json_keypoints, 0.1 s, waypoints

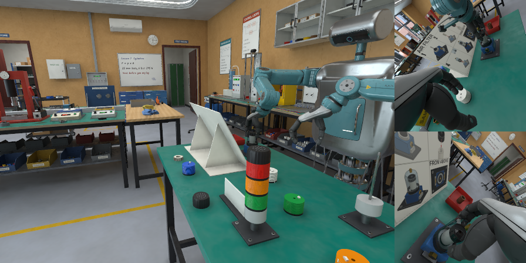R 494 -187 113, 0 0 -100, -1 -100 0, 49, tips 10 15 124, 25 78 125, 7 79 125. L 463 133 163, 0 0 -100, -71 71 0, 60, tips 15 -9 124, 21 -84 125, 4 -84 125. Base. Camera 1084 731 398, -29 -92 -25, -95 31 -2
{"right": {"points": [494.0, -186.4, 232.8, 494.4, -152.0, 112.8, 493.7, -221.1, 112.9], "thumb": [9.9, 14.7, 123.8], "index": [25.3, 78.1, 125.1], "middle": [6.6, 79.5, 125.4]}, "left": {"points": [462.8, 133.2, 283.5, 434.6, 161.0, 163.4, 491.2, 104.4, 163.6], "thumb": [15.1, -8.9, 123.9], "index": [21.2, -83.9, 124.8], "middle": [4.1, -84.2, 125.0]}, "base": [0.0, 0.0, 0.000]}

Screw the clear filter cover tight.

{"right": {"points": [494.3, -186.2, 233.6, 494.6, -159.3, 113.6, 493.4, -213.5, 113.7], "thumb": [12.9, 18.8, 123.8], "index": [24.3, 76.1, 125.1], "middle": [6.6, 77.4, 125.4]}, "left": {"points": [462.9, 133.6, 282.8, 434.5, 161.5, 162.6, 491.4, 104.7, 162.9], "thumb": [15.1, -8.8, 123.9], "index": [21.2, -83.5, 124.8], "middle": [4.1, -83.9, 125.0]}, "base": [0.0, -0.2, 0.000]}
